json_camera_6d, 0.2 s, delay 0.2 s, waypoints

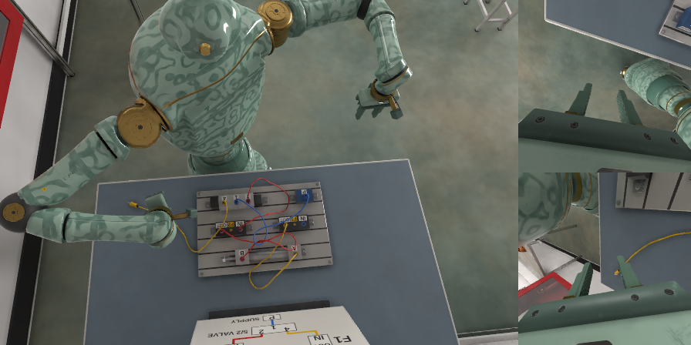R -297 92 959, -21 -24 95, 29 91 30, 46. L 356 -192 1016, -1 35 94, -99 14 -7, 46. Base. Camera 1904, 2 -34 -94
{"right": {"position": [-0.297, 0.092, 0.959], "rotation": [0.932, -0.341, 0.122, 0.294, 0.909, 0.296], "gripper": 0.046}, "left": {"position": [0.356, -0.192, 1.016], "rotation": [0.152, 0.927, -0.342, -0.988, 0.138, -0.065], "gripper": 0.046}, "base": [0.000, 0.000, 0.000]}

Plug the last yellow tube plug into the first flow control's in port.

{"right": {"position": [-0.380, 0.092, 0.988], "rotation": [0.884, 0.050, 0.465, -0.159, 0.967, 0.198], "gripper": 0.046}, "left": {"position": [0.356, -0.192, 1.016], "rotation": [0.142, 0.930, -0.339, -0.990, 0.130, -0.059], "gripper": 0.046}, "base": [0.000, 0.000, 0.001]}
